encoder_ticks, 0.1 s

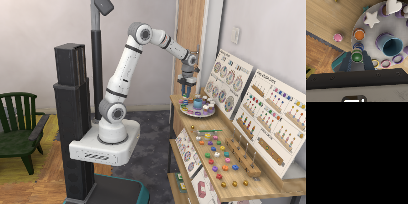R joints -45 17 104 0 58 -10, 430 364 92, 0 0 -100, 82 -57 0, 27. Torso joints 290. Base. Camera 473 -1038 655, -16 90 -41, 98 18 2
1539,2238,3233,2048,2704,1931,27,290,0,0,2048

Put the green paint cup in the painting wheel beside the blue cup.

1573,2195,3295,2047,2688,1897,24,290,0,0,2048
